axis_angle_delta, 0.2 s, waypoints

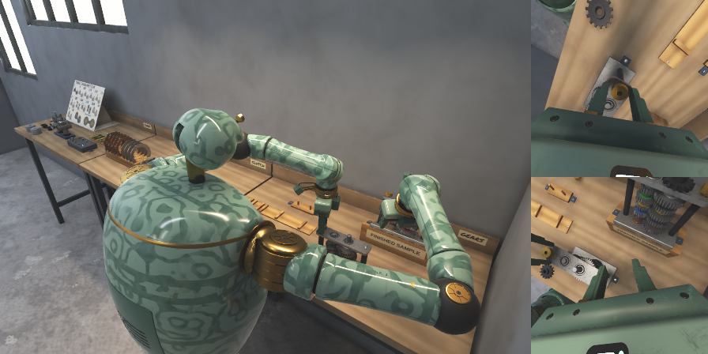R 506 -336 1047, 39 32 -86, 64 -77 0, 44. L 450 -141 984, -1 0 -100, 94 33 -1, 37. Base. Camera -324 -532 1648, 68 55 -49, 62 -78 -2

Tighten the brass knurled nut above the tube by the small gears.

right position: 0.0 0.0 0.0
left position: 0.1 0.1 0.0; rotation: 0.00 0.00 1.00 28.5
